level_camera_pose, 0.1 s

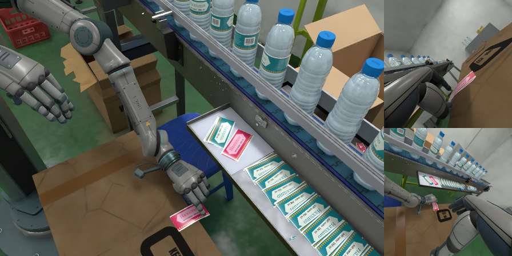R -291 415 429, 0 100 0, 97 0 -24, 93, tips 15 -10 122, 21 103 119, 4 105 123, -13 105 119, -28 101 98. L 21 763 387, 48 75 -46, -44 65 62, 9, tips 19 -30 122, 19 -71 123, 6 -36 87, -8 -31 78, -19 -32 71. Camera 765, 0 75 66, 100 0 0
R427604357500600500597500476093t500500500i500500500m500500500r500500500l500500500 L505691347548575454456565562009t500500500i500500500m500500500r500500500l500500500

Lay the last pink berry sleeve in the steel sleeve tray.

L505691347548575454456565562003t501495500i501504500r500500499l500500501
